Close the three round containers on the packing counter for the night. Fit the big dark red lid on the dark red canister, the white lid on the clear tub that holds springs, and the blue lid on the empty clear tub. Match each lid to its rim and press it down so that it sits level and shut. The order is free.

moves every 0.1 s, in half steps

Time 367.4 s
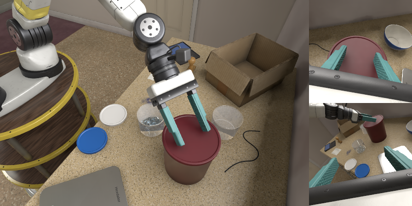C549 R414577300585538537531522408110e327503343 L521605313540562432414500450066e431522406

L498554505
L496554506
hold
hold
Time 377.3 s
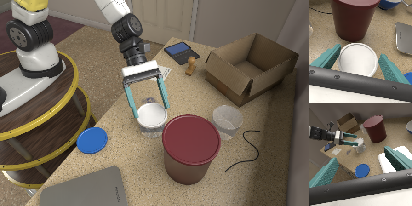C549 R414577300585538537531522408110e327503343 L495622346528564428407500464080e425514428

hold
hold
L499506503
L499518503
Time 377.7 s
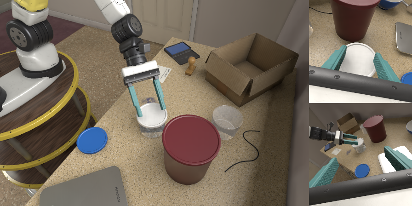C549 R414577300585538537531522408110e327503343 L495623346528564429407500464066e426514428

L499528503
L497536504
L497540504
hold
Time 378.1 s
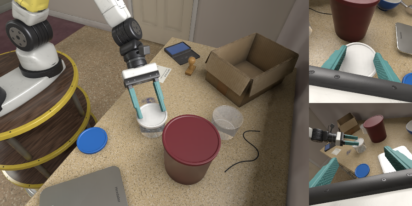C549 R414577300585538537531522408110e328503343 L495624346528562426407501464066e428516428

hold
L496538506
L494536507
L492522506509502505500
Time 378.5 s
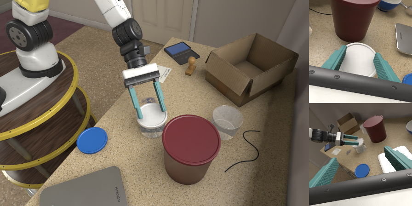C549 R414577300585538537531522408110e328503342 L495624346528561426406500465066e428516428

L487500506511506504540
L466478498507508501540
L438458491504510500540
L413462490503512501540
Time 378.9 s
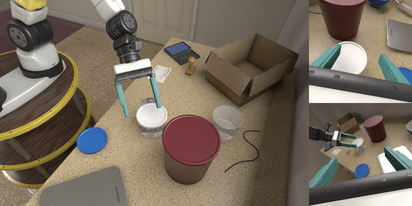C549 R414577300585538537531522408110e327503343 L486618345523565427404501471102e421512429

L401478487503514501519
L397498484503514501500
L398512486503514501500
L404530488503514501500
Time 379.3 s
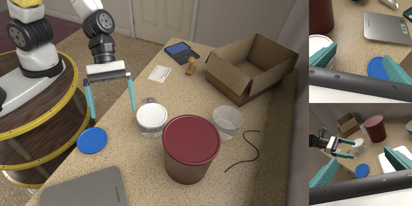C549 R414577300585538537531522408110e327503343 L464619342515566427402501481110e412507431

L411550489501512502500
L422558490501512502500
L435556493502512499500
L449546495500510500500
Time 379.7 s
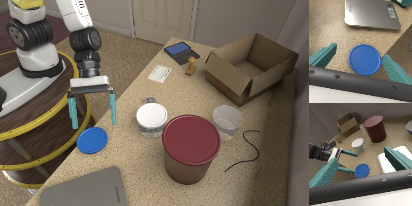C549 R414577300585538537531522408110e327503343 L448631340508567426401501489110e415509427

L461532496500506500500
L478518499500504500500
hold
L498500501
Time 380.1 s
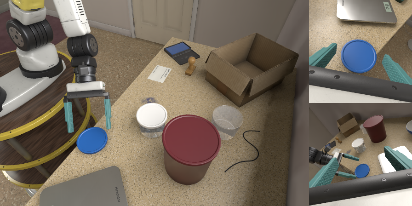C549 R414577300585538537531522408110e327503343 L444635340506567426400500492110e418510423

hold
L498500501
L499512494
L500528480
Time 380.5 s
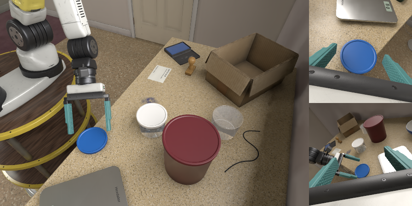C549 R414577300585538537531522408110e327503343 L444637338506567426400500492110e419511422

L501534475
L501530479
L501518488500500500500
L500508496
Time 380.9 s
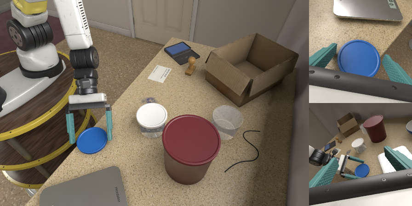C549 R414577300585538537531522408110e327503343 L444643334506567426400500492110e425516415

L498502501
hold
hold
L499500503500500500487
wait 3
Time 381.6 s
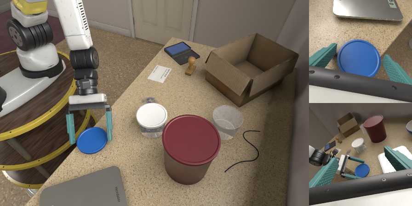C549 R414577300585538537531522408110e327503343 L444643334506567426400500492102e425516415

hold
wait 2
L498500501501500502496
hold
hold
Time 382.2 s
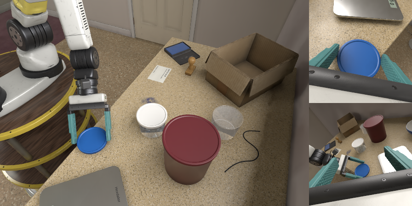C549 R414577300585538537531522408110e327503343 L444643334506568426400500492100e425516415

L504482503498496501500
L509462505497494499500
L521440508497490499500
L535426512497488499500
